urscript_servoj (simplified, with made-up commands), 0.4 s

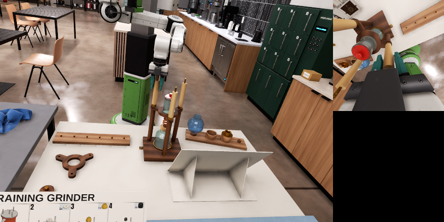R joints -130 86 101 113 -82 -81 3, 441 372 374, 1 0 -100, 23 -97 0, 35. Torso joints 604. Base. Camera 1464 766 818, -85 -26 -47, -37 92 15
servoj([-2.2701, 1.5037, 1.7622, 1.9684, -1.4333, -1.4143, 0.0573])
rq_move(160)
set_torso([0.604])
set_base([0.000, 0.000, 0.0000])

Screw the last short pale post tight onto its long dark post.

servoj([-2.2769, 1.4531, 1.7237, 1.9699, -1.3969, -1.4723, -0.8338])
